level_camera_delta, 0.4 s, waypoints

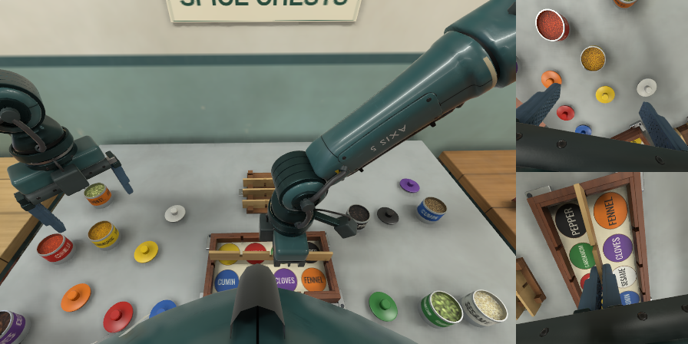R 44 432 199, -4 100 -1, 1 -1 -100, 4. L -301 352 257, 0 100 0, 71 0 70, 110. Base. Head 0 46. Camera 501, 0 72 70, 100 0 0

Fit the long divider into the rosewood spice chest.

R498511498501499501496 L500500500
